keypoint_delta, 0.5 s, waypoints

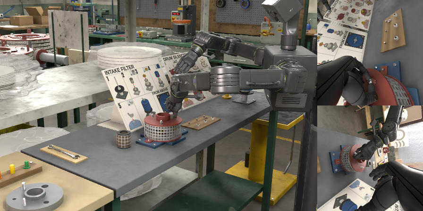R 108 383 1814, -52 84 15, -27 0 -96, 72, tips 13 -3 104, 18 82 105, 4 81 105, -11 82 102, -23 82 89. L 69 529 1634, -19 98 -2, 5 -1 -100, 2, tips 14 -30 90, 15 -52 91, 6 -36 56, -8 -34 50, -18 -34 45. Base. Camera 614, 0 28 96, 100 -1 0

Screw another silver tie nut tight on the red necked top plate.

R500500500499500496501500505t500499500i500500499m500501500r500499500l500500500 L491499516544501474501501457t500499499i499500499m500500505r500500505l500501505 B500500500
